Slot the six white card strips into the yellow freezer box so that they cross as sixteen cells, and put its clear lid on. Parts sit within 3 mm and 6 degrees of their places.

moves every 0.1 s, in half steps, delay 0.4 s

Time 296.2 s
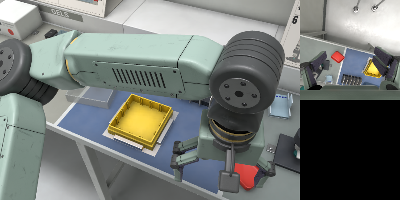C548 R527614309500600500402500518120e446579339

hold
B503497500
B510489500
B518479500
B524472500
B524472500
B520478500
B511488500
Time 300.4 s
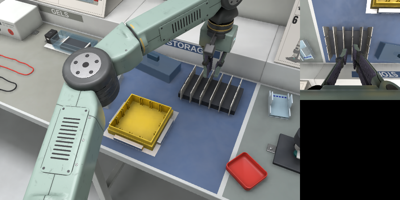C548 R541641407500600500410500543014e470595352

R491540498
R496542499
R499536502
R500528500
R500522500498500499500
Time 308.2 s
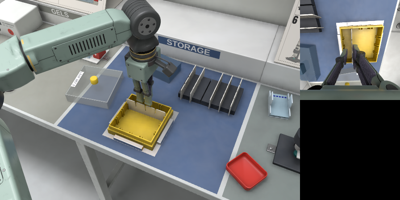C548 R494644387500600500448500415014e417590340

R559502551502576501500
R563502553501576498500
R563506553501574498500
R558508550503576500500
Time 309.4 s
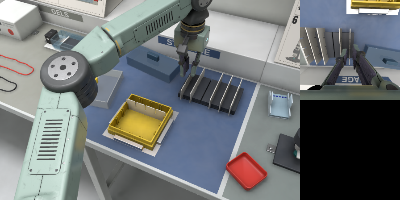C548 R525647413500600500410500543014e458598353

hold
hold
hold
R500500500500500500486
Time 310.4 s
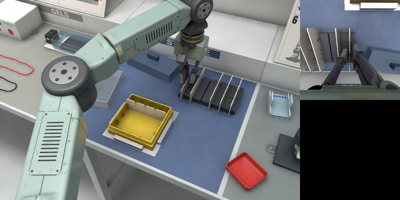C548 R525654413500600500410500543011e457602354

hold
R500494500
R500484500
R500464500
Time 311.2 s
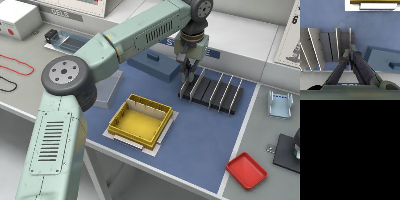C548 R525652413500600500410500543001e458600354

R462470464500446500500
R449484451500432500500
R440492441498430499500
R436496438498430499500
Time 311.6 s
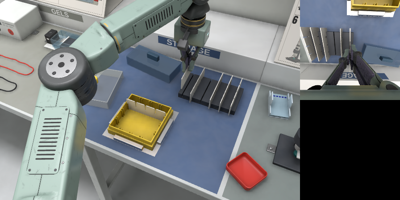C548 R524640412500600500408500539001e458595353

R435500437497426500500
R436502438497424500500
R438502437498426499500
R436504436498428499500
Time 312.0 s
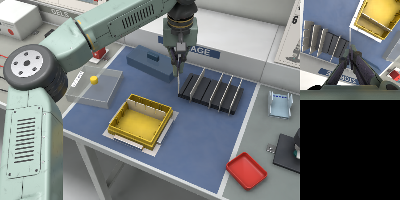C548 R514636403500600501400500495001e442591350

R440510441497428500500
R449520451497432500500
R464530465497446500500
R480536480498468499500
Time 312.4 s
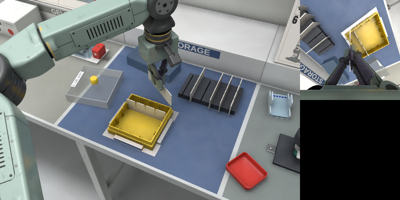C548 R500636389500600501417501444001e423588343

R490536493500486500500
R497528498500496500500
R500514500
hold
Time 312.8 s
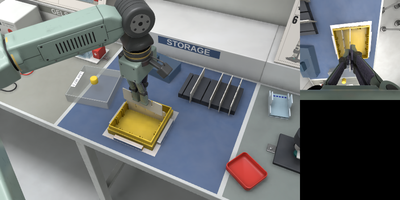C548 R490639379500600501451500413001e411586335

hold
hold
hold
R500502500
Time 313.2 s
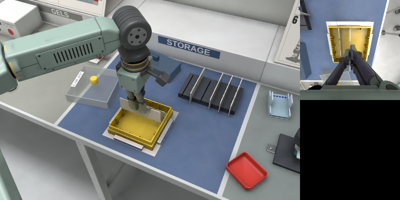C548 R489645378500600500457500410001e409588334

R500506500
R500510500
R503512500
R503516500
R500518500
R497524500
R500528500
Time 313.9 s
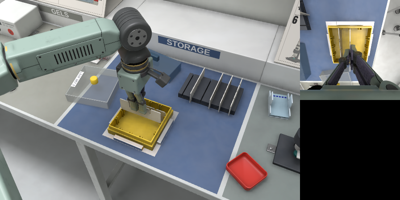C548 R489646378500600500457500410001e409588334

R501522498
R500518500
R500514500
R500508500
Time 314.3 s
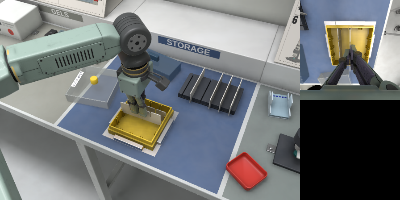C548 R489650378500600500457500410001e409590335

R500504500
R500504500498498499500
hold
hold
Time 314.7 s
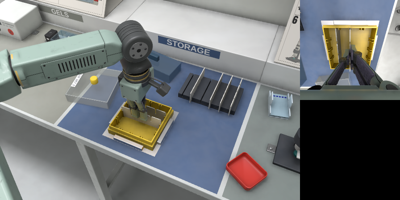C548 R489654378500600500457500410001e409592335

R500500500500500500500
hold
hold
hold
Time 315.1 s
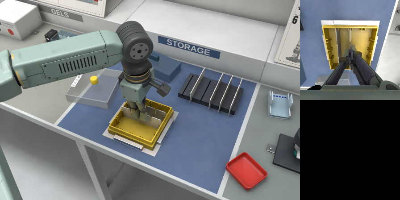C548 R489654378499600501457500410001e409592335

R500500500500500500510
R500500500500500500508
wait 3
R500492500498500499500
R500480500
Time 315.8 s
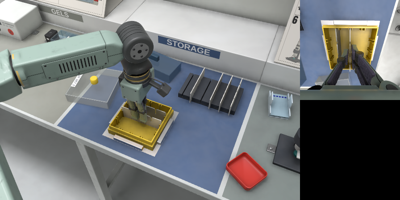C548 R489654378499600501457500410014e409592335

R502462501
R509448502500502500500
R534452508500524500500
R564466519500548500500
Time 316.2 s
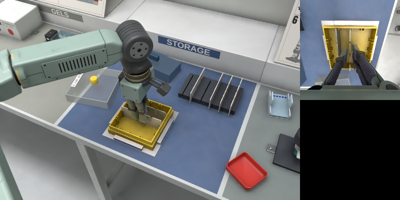C548 R489653378500600500457500410014e409592335

R593482526500564500500
R606494529500568500500
R615498531500572500500
R614500532503572500500
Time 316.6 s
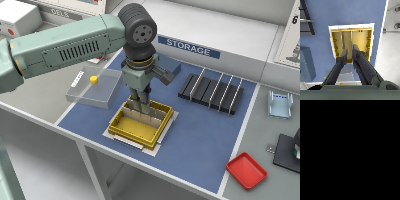C548 R494643379500600500447500415014e412588336

R617502532503574500500
R617502532501574498500
R614502532501572498500
R614500532501570498500
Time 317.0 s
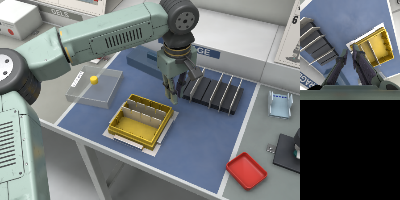C548 R516642385500600499412499452014e432590347

R606504529503562500500
R596510526503558500500
R561520519503542500500
R534528511501530498500
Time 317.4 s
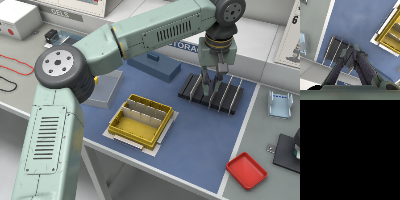C548 R540642392500600499400500503014e457593352

R512536507502516497500
R505540504
R500536500
R500528500
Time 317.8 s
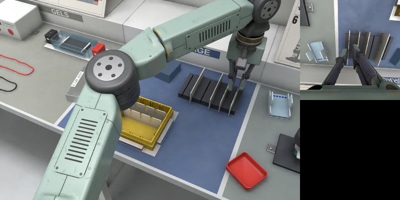C548 R558645396499600499409500541014e482597351

R499518502
hold
hold
hold
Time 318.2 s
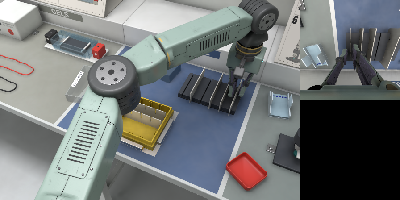C548 R559652397500600500410500544014e481600351

hold
R500500500500500500486
hold
hold
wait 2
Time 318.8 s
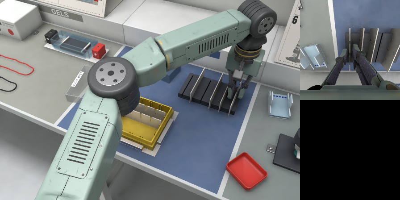C548 R558654397500600500410500543014e480601352

hold
hold
hold
R500494500
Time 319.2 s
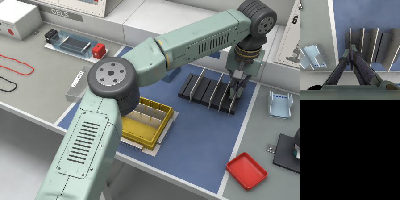C548 R558654397500600500410500543002e480601352

R500482500
R500462500
R500438500
R492428497499494502500
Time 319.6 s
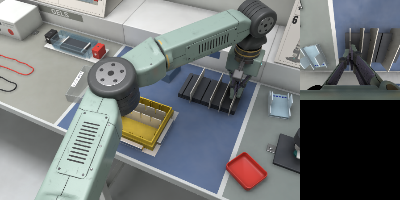C548 R558654397500600500410500543001e480601352

R475436490499478502500
R447454480500462500500
R412474470500448500500
R391486461500438500500
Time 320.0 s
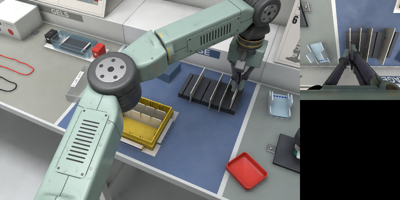C548 R558642397500600500409500542001e481595350

R380494459497432500500
R376500455497426500500
R373502455497422500500
R376500455497424500500
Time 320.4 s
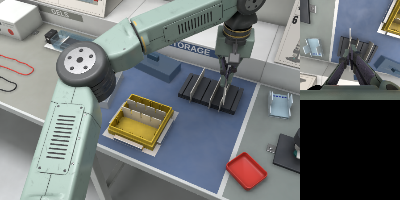C548 R542635391500600502400500508001e461590352

R376500455497424500500
R376502455497424500500
R379506457497430500500
R391516461497438500500
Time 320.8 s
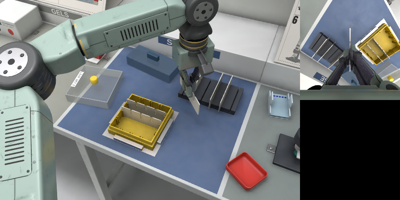C548 R519635383500600501408501461001e439588348

R425530473497452500500
R457540484499466502500
R482540494499484502500
R494532498
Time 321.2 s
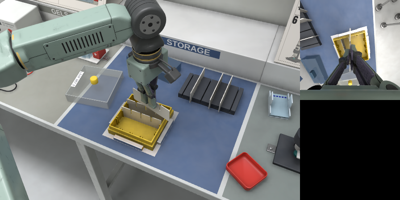C548 R493636374500600501439501420001e414585336

R500514500
R500506500
hold
R500500500
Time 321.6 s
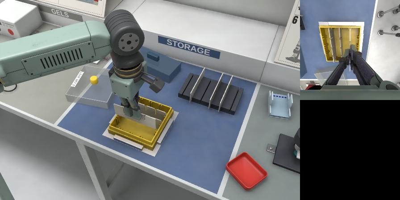C548 R485644371500600500457500410001e405586330

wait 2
R500502500
R503506500
R503510500
R502512501
R500516500
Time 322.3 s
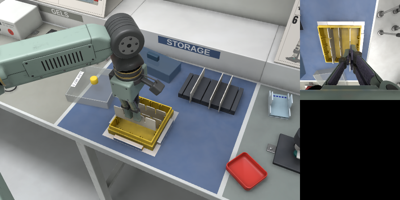C548 R485645371500600500457500410001e404587330

R500518500
R500520500
R500522500
R500522500
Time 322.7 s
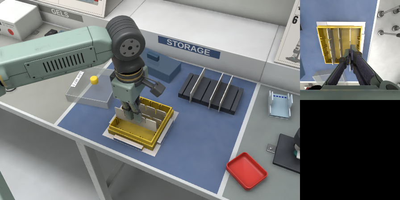C548 R485647371500600500457500410001e405588330

R500520500
R500514500
R500508500
R500504500
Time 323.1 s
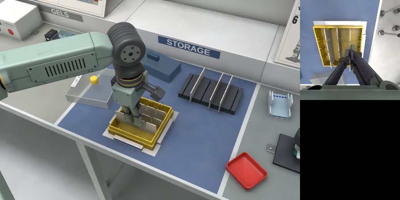C548 R485651371500600500457500410001e404590331

hold
hold
R500500500500500500510
R500500500500498500508
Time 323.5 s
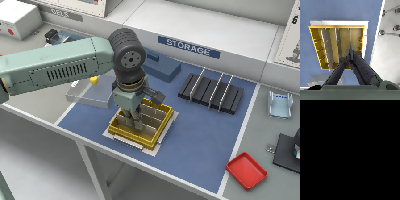C548 R485654371500600500457500410001e404591331

hold
R500500500500500500500
R500498500
R500488500
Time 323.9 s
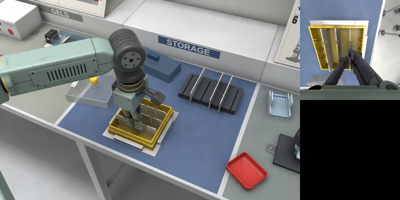C548 R485654371500600500457500410005e404591331

R500474500
R503456502500502500500
R511448509500508500500
R532456527500532500500
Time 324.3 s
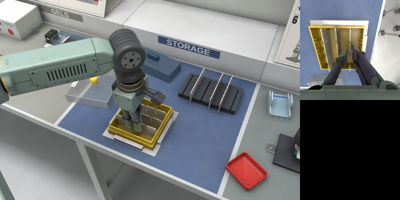C548 R485654371500600500457500410014e404591331

R551470545500558500500
R569486558500572500500
R577494564500572500500
R580500567500574500500
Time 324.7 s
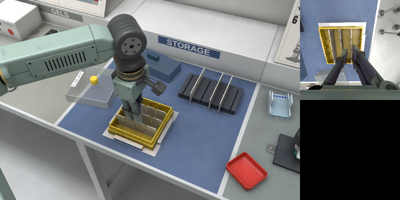C548 R487645372500600500453500412014e405588331

R577502567500574500500
R576502566503574500500
R579500568503576500500
R580502569503572500500
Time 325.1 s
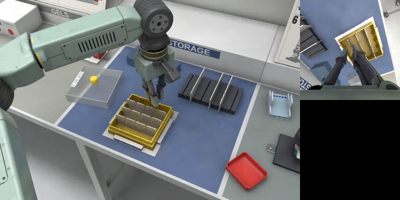C548 R502641385500600499415500447014e420590341

R579504568501568498500
R567510557503566500500
R550518543503560500500
R528528526503536500500
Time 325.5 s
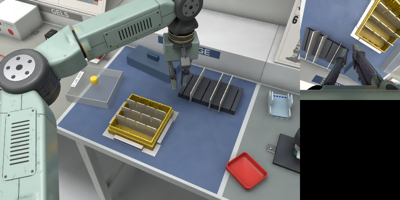C548 R518641398500600499400500498014e440593350

R510536510503512500500
R500536503
R499530502
R499518502
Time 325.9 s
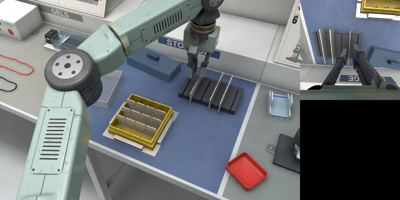C548 R531644409500600499409500541014e461596353

hold
hold
hold
hold
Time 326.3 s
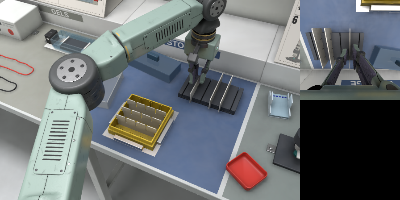C548 R531651410499600500410500543014e461600354

R500500500500500500486
hold
hold
hold
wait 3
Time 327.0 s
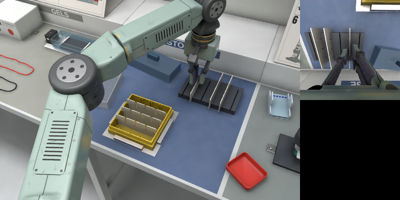C548 R531651410500600500410500543010e461600354

hold
R500492500
R500478500
R500456500
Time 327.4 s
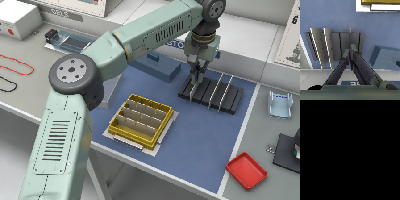C548 R531651410500600500410500543001e461600354

R501436498
R490428493
R472440484
R445458470
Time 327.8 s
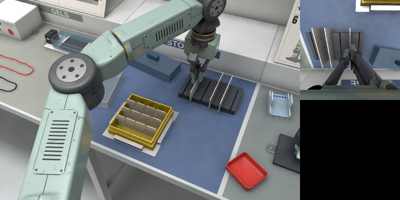C548 R531649410500600500410500543001e461599354

R414476454
R397488441
R389496437
R388502436
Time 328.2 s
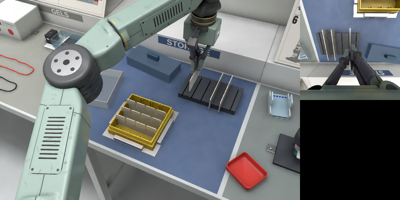C548 R529636408500600501410500543001e460592352

R388504436
R392508437
R404518444
R430526459
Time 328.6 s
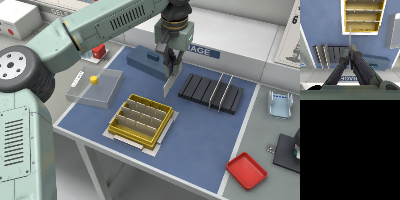C548 R509632397500600502410499543001e435590348

R460532477
R486524492
R496514499498500499500
hold
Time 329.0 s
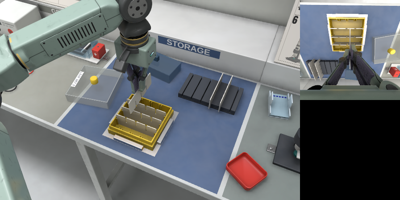C548 R487634384500600501410499543001e412592337

R500500500
hold
hold
hold
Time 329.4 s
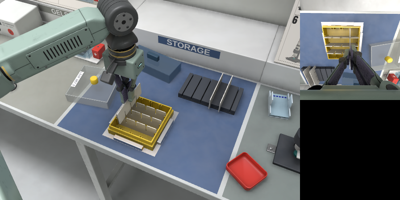C548 R481639381500600500410500543001e406595334

R500502500
R500506500
R500510500500500503500
R500512500
R500514500500500500500
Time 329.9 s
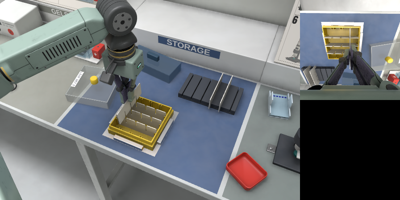C548 R481639381500600500410500543001e406595334

R500518500
R500520500
R500522500
R500522500
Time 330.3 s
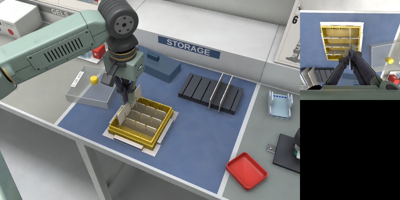C548 R482641381499600500410499543001e406595334

R500522500
R500520500
R500516500
R500512500
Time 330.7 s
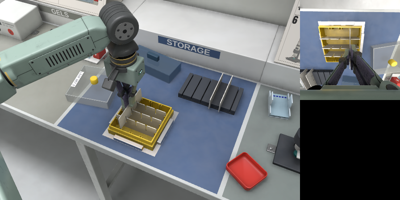C548 R482645381500600500410500543001e406598334

R500506500
R500502500
hold
hold
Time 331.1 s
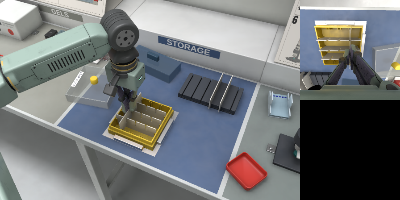C548 R482649381500600500410500543001e405600334

R500500500500500500510
R500500500500500500508
hold
hold
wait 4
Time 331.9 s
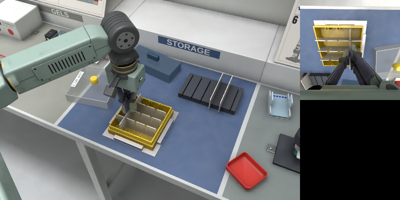C548 R482650381500600500410500543001e405600334

R500494500
R500482500
R514470505
R536462512
